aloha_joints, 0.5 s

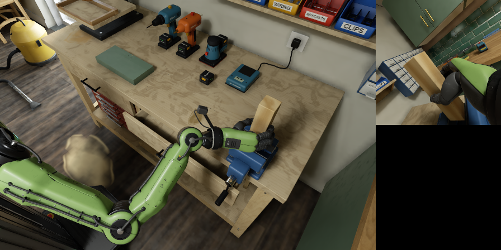R joints 28 60 91 -56 124, 610 -618 1117, 96 -16 -25, -12 -98 17, 39, tips 15 17 125, 21 73 125, 4 71 125, -12 69 122. Torso joints 607. Camera 163 -702 1651, 47 38 -80, 63 -78 -1
[0.483, 1.052, 1.584, -0.977, 2.163, 0.41, 0.015, 0.017, 0.125, 0.021, 0.073, 0.125, 0.004, 0.071, 0.125, -0.012, 0.069, 0.122, 0.607]

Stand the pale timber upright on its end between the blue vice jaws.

[0.419, 1.054, 1.552, -0.916, 2.219, 0.26, 0.018, 0.060, 0.109, 0.020, 0.048, 0.118, 0.005, 0.058, 0.121, -0.012, 0.064, 0.120, 0.607]
